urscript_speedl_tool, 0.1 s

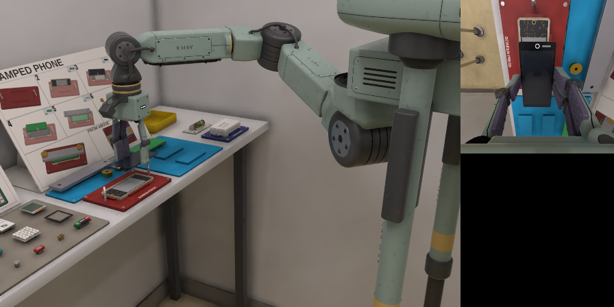R -235 433 1091, 0 100 0, -88 0 47, 53. Base. Camera 1332, -1 37 93, 100 2 0

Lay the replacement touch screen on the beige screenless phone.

speedl(in_tool([0.094, -0.018, 0.070, 0.00, 0.00, 0.00]), a=5)
rq_move(154)
set_base([0.000, 0.000, 0.00])
